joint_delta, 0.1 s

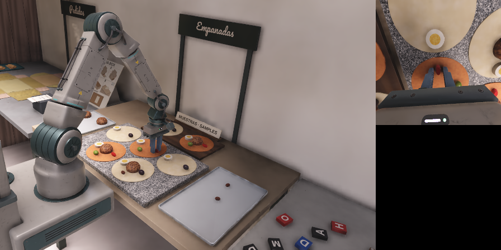R joints -19 29 -20 121 18 33 76, 482 15 856, 0 0 -100, -100 0 0, 23. Torso joints 491. Base. Camera -276 -778 1489, 70 58 -42, 67 -74 9

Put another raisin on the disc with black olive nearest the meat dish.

R498490495499494511501500 B500500500
